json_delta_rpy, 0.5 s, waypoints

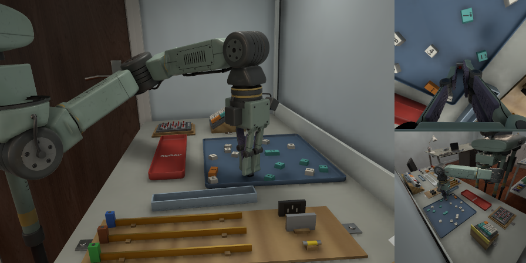R 699 -18 35, 1 0 -100, 46 -89 0, 11. Base. Camera 561 -579 288, 5 96 -29, 100 -7 -6

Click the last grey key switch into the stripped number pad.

{"arm": {"position": {"x": -0.2, "y": -0.2, "z": -1.4}, "rotation": {"roll": 0.0, "pitch": -0.1, "yaw": 0.0}, "grip": 0.00}, "base": {"forward": -0.2, "left": 0.0, "turn_left": 0.0}}
